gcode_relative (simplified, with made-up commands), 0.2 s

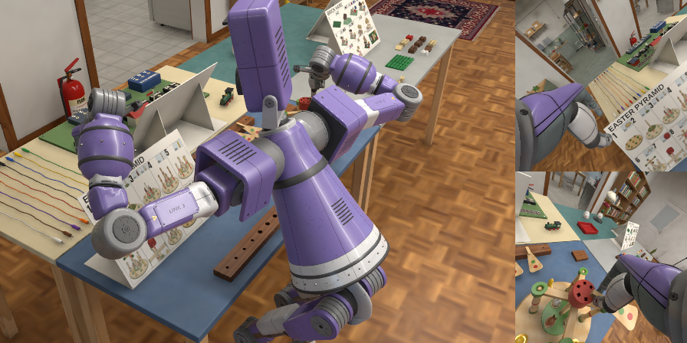R 337 -493 246, 2 -3 -100, 61 -79 3, 0, tips 16 35 124, 16 55 125, 7 45 63, -10 43 56. L 383 359 389, 0 0 -100, -100 -4 0, 24, tips 15 -19 124, 15 -75 126, 6 -43 74, -10 -40 66. Base. Camera -684 946 1167, 54 -61 -58, -74 -67 0

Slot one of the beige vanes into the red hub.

T1 G91 G1 X0.6 Y-0.8 Z-1.2
T1 M100 (thumb) -1.0 -11.0 3.0
T1 M100 (index) -2.0 11.3 3.2
T2 G91 G1 X0.0 Y0.0 Z0.0 A0.0 B0.0 C0.0 S24.2
